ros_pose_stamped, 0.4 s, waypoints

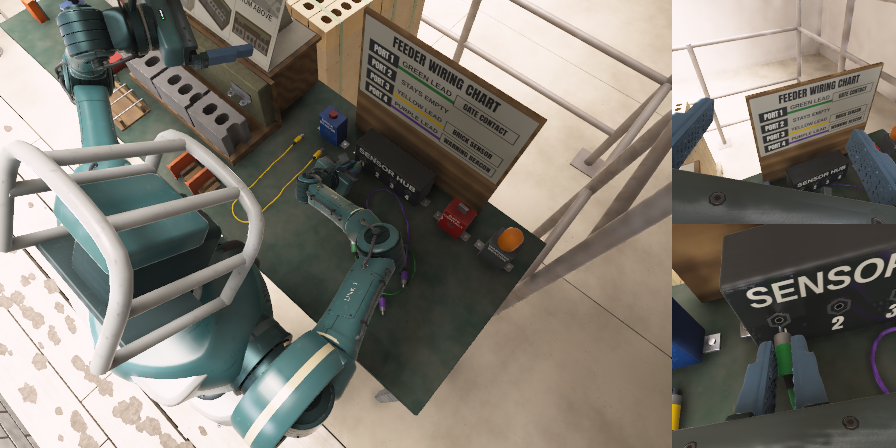R 572 99 59, 84 -1 -54, -1 -100 -1, 14. L 388 228 592, 91 -35 -23, -40 -87 -27, 110. Base. Camera 76 -274 1071, 30 27 -92, 67 -74 0
right_pose: {position: {x: 0.5724, y: 0.0993, z: 0.0588}, orientation: {x: -0.877, y: 0.007, z: -0.480, w: 0.001}}
right_gripper: {position: 0.0136}
left_pose: {position: {x: 0.3881, y: 0.2277, z: 0.5924}, orientation: {x: 0.744, y: -0.250, z: 0.619, w: 0.025}}
left_gripper: {position: 0.1100}
base: {forward: 0.0000, left: 0.0000, turn_left: 0.000}

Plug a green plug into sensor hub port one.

right_pose: {position: {x: 0.5738, y: 0.0999, z: 0.0581}, orientation: {x: -0.883, y: 0.005, z: -0.469, w: 0.002}}
right_gripper: {position: 0.0001}
left_pose: {position: {x: 0.3877, y: 0.2277, z: 0.5925}, orientation: {x: 0.744, y: -0.250, z: 0.619, w: 0.025}}
base: {forward: 0.0001, left: 0.0000, turn_left: 0.000}
